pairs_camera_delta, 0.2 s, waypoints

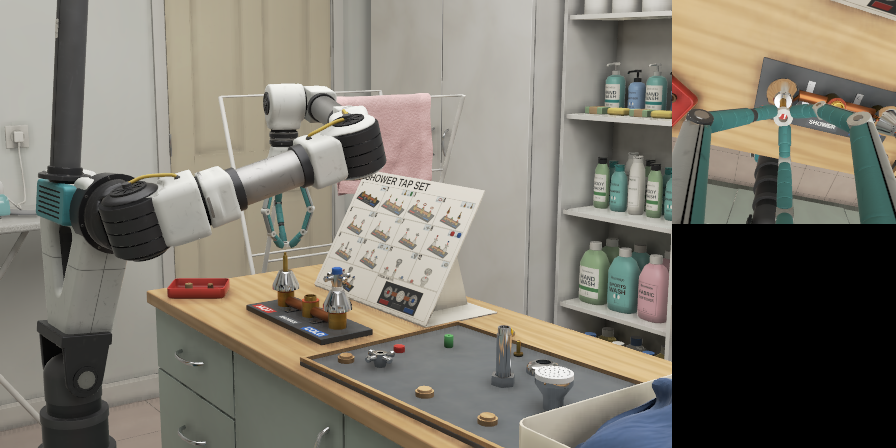R -106 37 1993, 1 98 18, 30 17 -94, 15, tips 0 -15 198, 11 7 199, -11 8 199. Base. Camera 1430, -1 -98 -18

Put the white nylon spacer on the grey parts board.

position x=+17 y=-17 z=-26 rotation rx=-0.1 ry=+0.0 rz=+0.0 grip=-15 thumb thumb_x=+0 thumb_y=+14 thumb_z=-5 index index_x=-20 index_y=-13 index_z=-9 middle middle_x=+20 middle_y=-13 middle_z=-9 | base forward=+0 left=+0 turn_left=+0.0
